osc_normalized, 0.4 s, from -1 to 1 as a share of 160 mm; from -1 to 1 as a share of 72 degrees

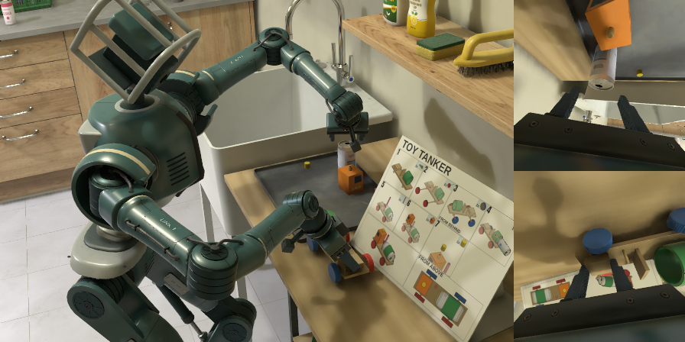R 511 -60 62, 45 29 -84, -53 85 1, 39. L 456 411 138, -9 66 -75, -99 -13 1, 70. Base. Camera 652 -1309 1005, -23 84 -49, 97 22 -7

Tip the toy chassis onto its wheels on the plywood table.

[0.001, -0.001, -0.047, -0.003, 0.002, 0.000, 0.48, 0.000, 0.000, 0.000, 0.000, 0.000, 0.000, -0.27, 0.000, 0.000, 0.000]
